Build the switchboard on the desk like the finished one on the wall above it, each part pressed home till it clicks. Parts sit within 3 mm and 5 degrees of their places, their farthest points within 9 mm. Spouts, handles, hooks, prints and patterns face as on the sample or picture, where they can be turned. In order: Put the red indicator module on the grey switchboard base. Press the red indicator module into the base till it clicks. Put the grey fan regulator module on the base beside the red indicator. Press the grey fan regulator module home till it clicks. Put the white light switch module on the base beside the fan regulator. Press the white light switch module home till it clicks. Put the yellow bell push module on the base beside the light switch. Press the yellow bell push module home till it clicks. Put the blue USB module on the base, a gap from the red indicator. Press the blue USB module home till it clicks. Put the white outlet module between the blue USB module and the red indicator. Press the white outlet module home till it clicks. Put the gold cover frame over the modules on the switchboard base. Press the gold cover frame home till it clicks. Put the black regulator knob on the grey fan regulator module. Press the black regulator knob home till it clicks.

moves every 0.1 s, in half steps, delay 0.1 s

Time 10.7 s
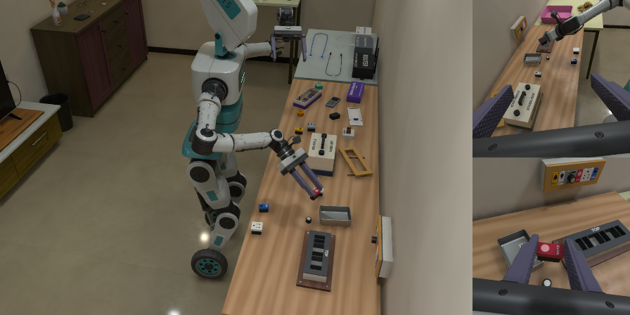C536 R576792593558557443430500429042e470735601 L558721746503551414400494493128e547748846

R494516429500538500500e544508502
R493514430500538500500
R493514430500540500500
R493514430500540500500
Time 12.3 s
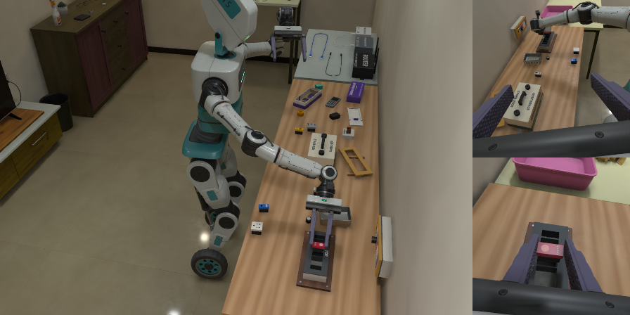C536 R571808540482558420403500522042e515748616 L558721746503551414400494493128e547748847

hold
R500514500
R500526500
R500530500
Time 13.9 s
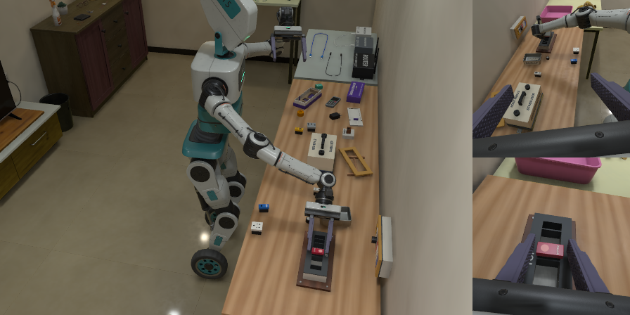C536 R571816540482557420402500522053e516752619 L558721746503551414400494493128e547748846

R502474503
R502456503
R498466501
R498488501
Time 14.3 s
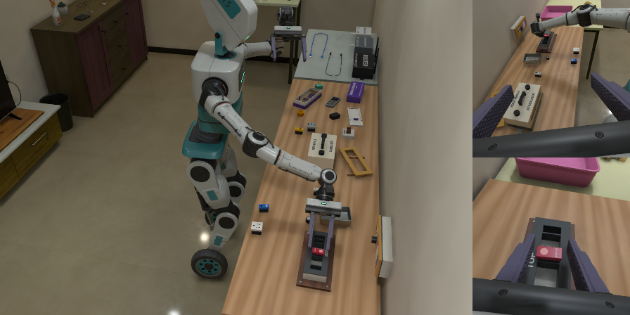C536 R571811541482557420402500522053e515749617 L558721746503551414400494493128e547748846

hold
R500500500500500500460
R500500500500500500460
R500500500500500500460
hold
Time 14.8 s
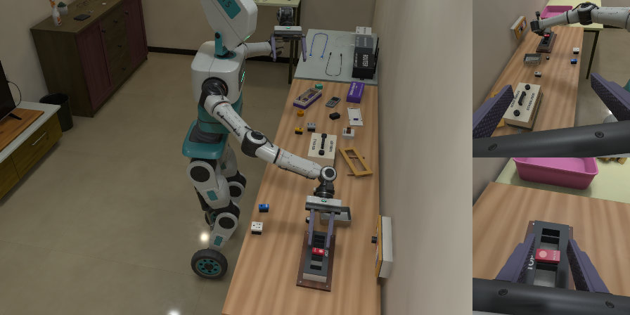C536 R571809541482557420402500522053e514748616 L558721746503551414400494493128e547748846

R500502500500500500460
R500500500500500500475
R500500500
hold
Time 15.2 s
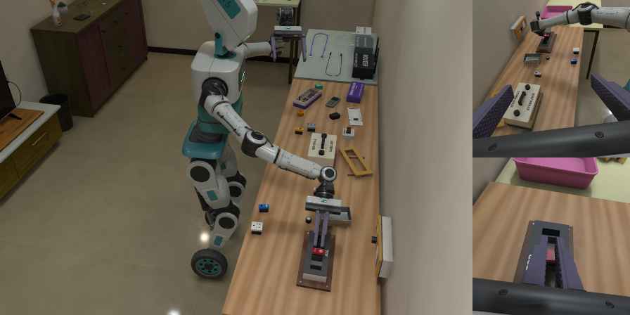C536 R571809541482557420402500522013e514749616 L558721746503551414400494493128e547748846

hold
hold
R500504500
R501518502
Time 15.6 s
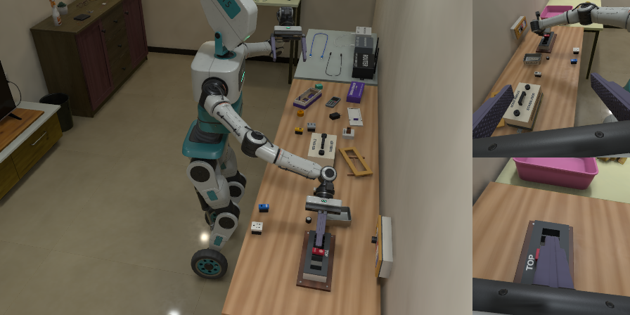C536 R571809541482557420402500522000e514749616 L558721746503551414400494493128e547748846

R501534504
R501540504
R501542504
R499546506
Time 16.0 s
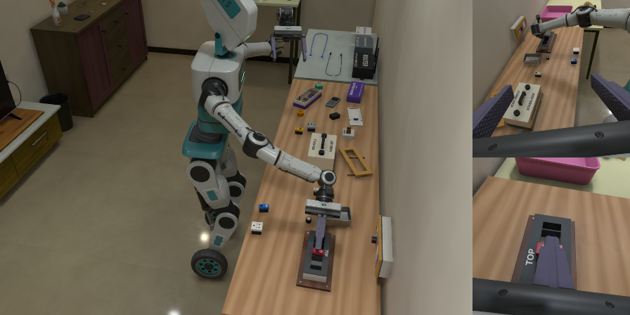C536 R571814541482557420402500522000e516751618 L558721746503551414400494493128e547748846

R502550506
R502552506
hold
hold
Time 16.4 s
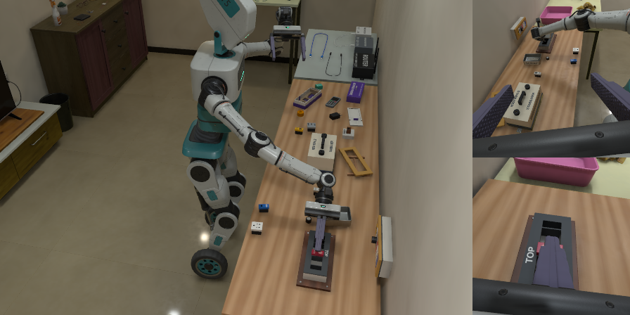C536 R571816541482553417403501523000e518754621 L557721747503550414400494493128e547748847

hold
R501526502
R500502500
R499474496
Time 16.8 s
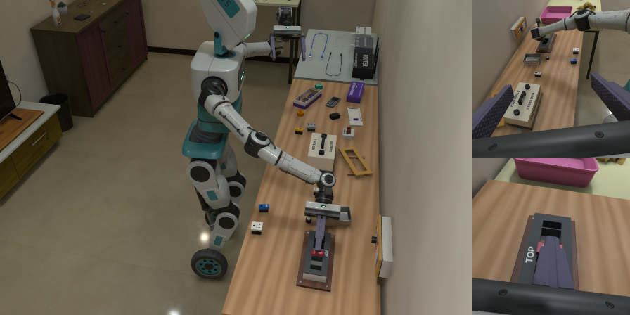C536 R571816542482554418402501522000e518753620 L557721747503551414400494493128e547748847

R498444501504498499540
R500416517502494499540e462448463
R503410533503488500540
R507426555503478500540
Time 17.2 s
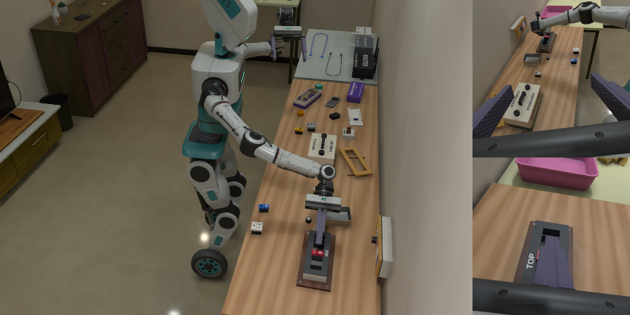C536 R571805543484557419402500519002e512746614 L558721746503551414400494493128e547748846

R509446576503468500540
R511466587500464500526
R510478590500462500500
R510484590501462502500
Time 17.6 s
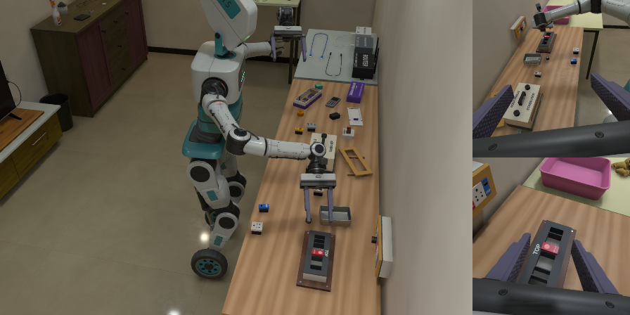C536 R573792560505558418400500494068e495738605 L558721746503551414400494494128e547748846

R511484592503464500500
R513484590503464500500
R513484590501462502500
R513486590501462502500
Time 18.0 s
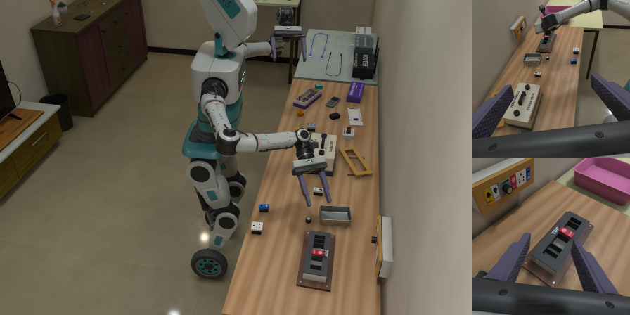C536 R575789578525559423405500470068e489737603 L558721746503551414400494493128e547748846

R511486592501462502500
R511484592501462502500
R511484592503462500500
R511484592503464500500e489488496
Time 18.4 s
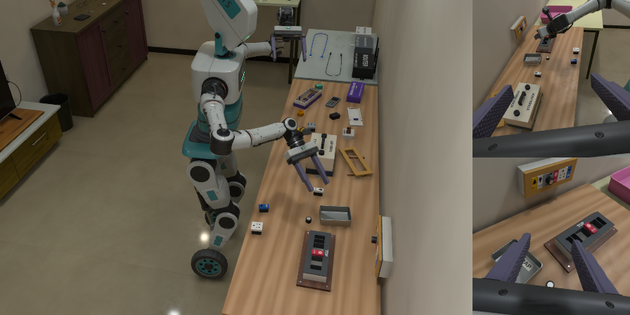C536 R578785598545559433417500444068e484736602 L558721746503551414400494493128e547748846

R510484590501464502500
R512484589501462502500
R513486590501462502500
R511486592501462502500
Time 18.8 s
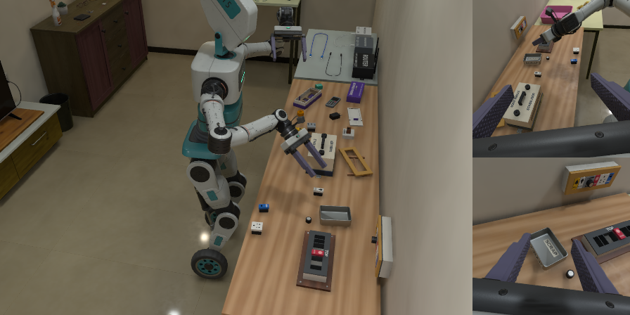C536 R580781618561560449436500423068e482735602 L558721746503551414400494493128e547748846

R510486593501462502500
R511488592501462502500
R511492592501462502500
R511494592501462502500
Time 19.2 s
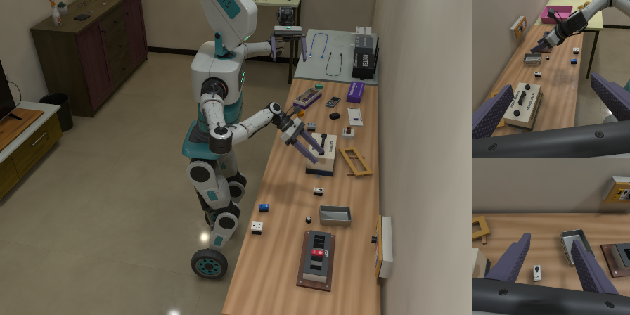C536 R583778640573562471464499407068e485735602 L558721746503551414400494493128e547748846

R510496593501462502500e520494503
R509502591501462502500e521494504
R509504591501462502500e525498506
R510508593501462502500e532502509
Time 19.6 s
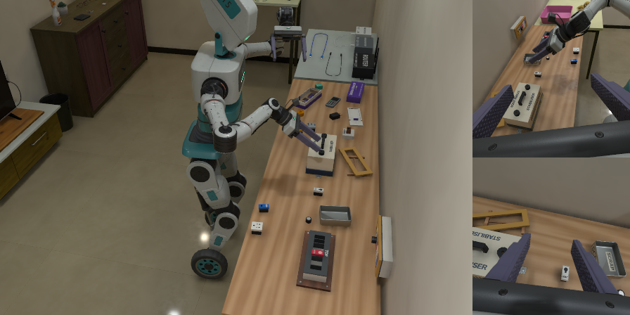C536 R584778658578562491488499401068e488734603 L558721746503551414400494493128e547748846

R509510591501462502500e533502510
R509512591500462500500
R509516591500462500500
R509518591501464502500
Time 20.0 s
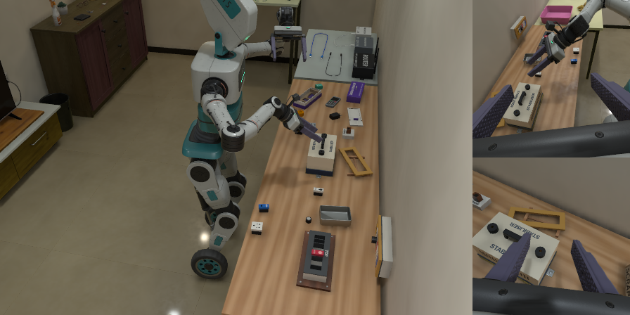C536 R586780678576563513517499401068e496735605 L558721746503551414400494493128e547748846

R509518591501464502500
R509518591500462500500e547504522
R509520591498462501500e552498526
R509518591500462503500e554496529
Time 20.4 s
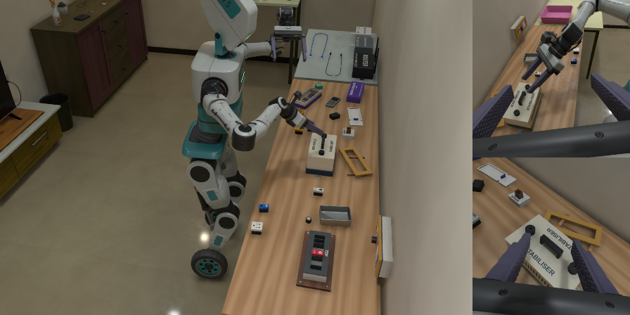C536 R588784698569564534544500410068e506736610 L558721746503551414400494493128e547748846

R506520591501462502500e551498531
R507518590500462500500
R506518591500462500500
R506520591498464501500
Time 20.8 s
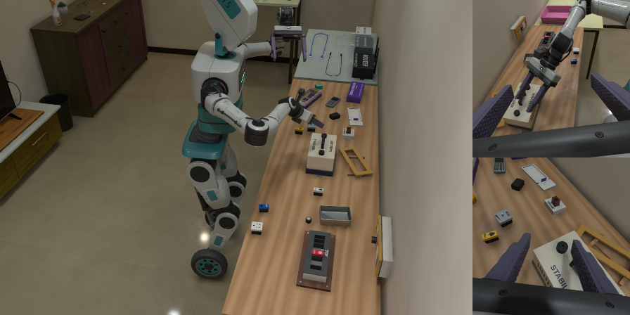C536 R590788719556565551568500426068e518736617 L558721746503551414400494493128e547748846

R507518590498464501500
R507518590500462500500
R507518590500462500500
R507518590500462500500
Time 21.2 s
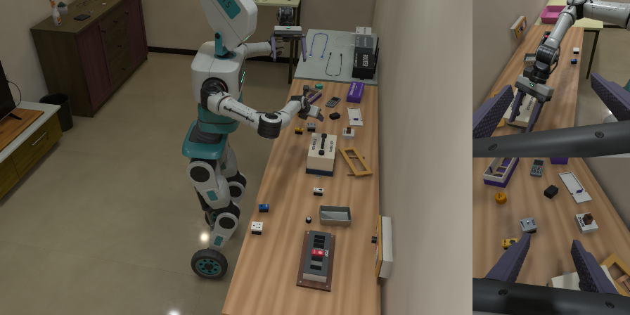C536 R592792739539566564586500448068e531736629 L558721746503551414400494493128e547748846

R506520591497462500500
R505526589497462500500
R505536586499464498500
R505560569502472499500
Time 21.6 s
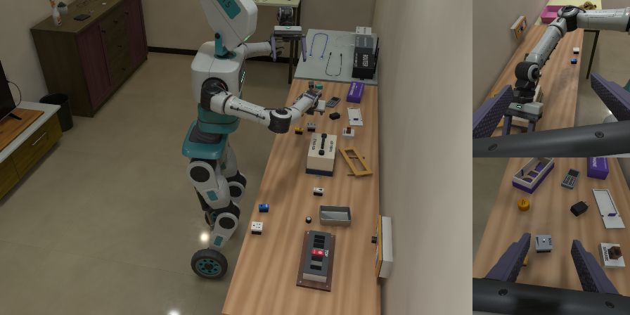C536 R593797759518567572597500475068e541742647 L558721746503551414400494493128e547748846

R503578548500480500500
R502574523499490498500
R503554508
R502528499
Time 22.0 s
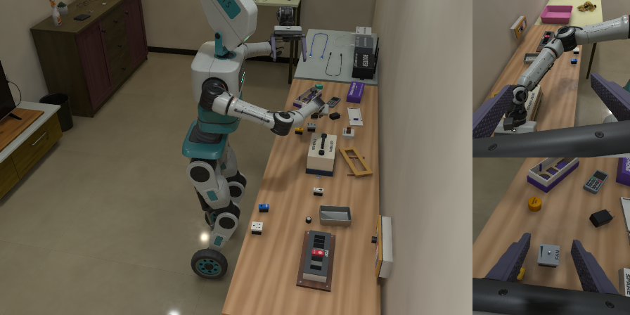C536 R593811770506567574600501491068e544754661 L558721746503551414400494493128e547748846

R502508499
R500502497500500500500
R499500498
R500502500500500500487
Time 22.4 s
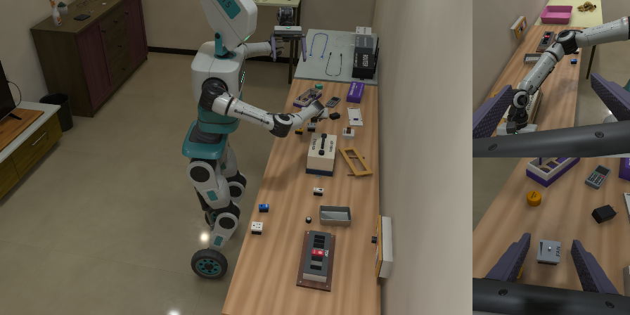C536 R594815770507567574600500491068e543757662 L558721746503551414400494493128e547748846

R500518507
R502536513
R502542513
R501538512
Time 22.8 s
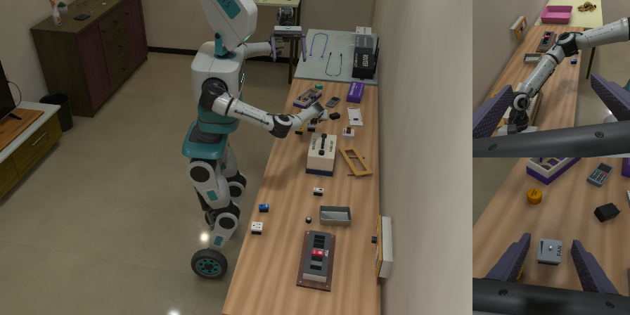C536 R594819771506567574600500491064e543759664 L558721746503551414400494493128e547748846

R500522507
hold
hold
R502500499500500500460
R502500499500500500460
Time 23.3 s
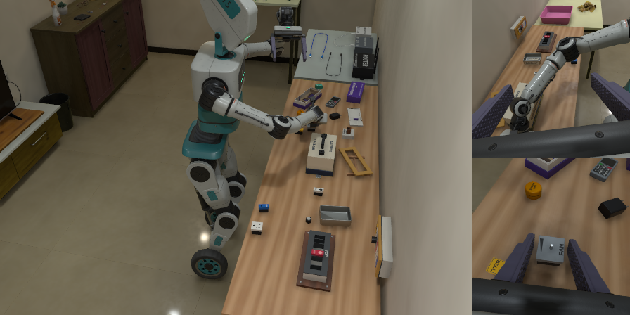C536 R594824773507567574600500491055e542762667 L558721746503551414400494493128e547748846

R500500500500500500460
R498500501500500500460
R500500500500500500490
R500500500500500500490
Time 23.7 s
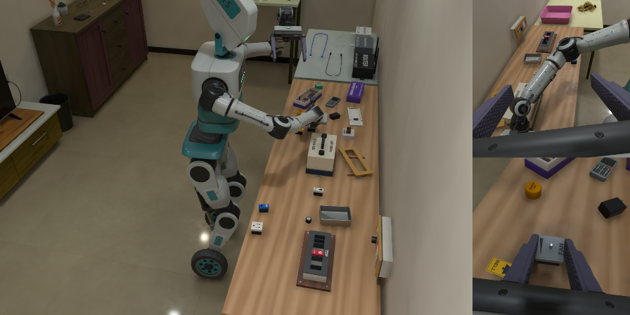C536 R594824773507567574600500491042e542762667 L558721746503551414400494493128e547748846

R500500500500500500490
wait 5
R500472500
R500442500
R500416500
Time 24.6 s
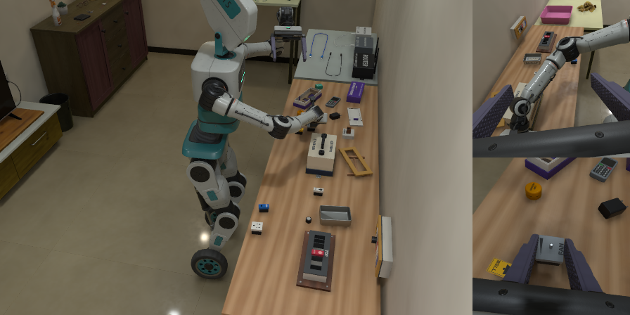C536 R594822773507567574600500491042e542761666 L558721746503551414400494493128e547748846

R500400497500500500500e516438481
R499392488500504500500e512428469
R498396474500510500500
R496416448500522500500
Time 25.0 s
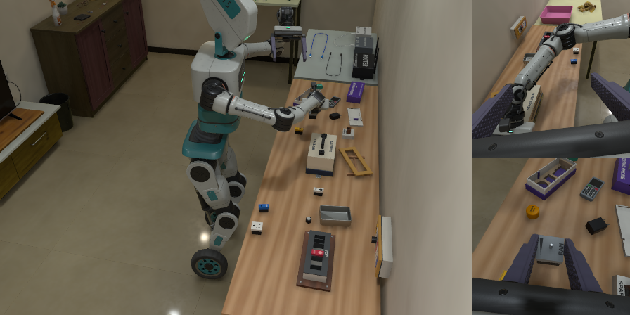C536 R594801772508567574599500489042e545747661 L558721746503551414400494493128e547748846

R495438426501530502500
R493464415501534502500
R494480412501536502500
R491488412501538502500
